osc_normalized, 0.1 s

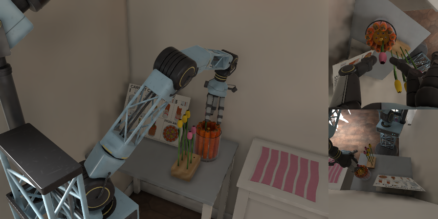R 792 6 1047, -14 15 -98, -74 -67 0, 34, tips 0 -30 176, 30 124 157, 0 28 178, -30 124 157. Base. Camera -316 -678 1806, 64 57 -51, 68 -74 2

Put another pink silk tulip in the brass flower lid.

[-0.085, -0.022, 0.092, 0.017, 0.011, 0.014, 0.55, 0.000, 0.000, 0.000, 0.000, 0.000, 0.000, 0.000, 0.000, 0.000, 0.000, 0.000, 0.000, 0.000, 0.000, 0.000]
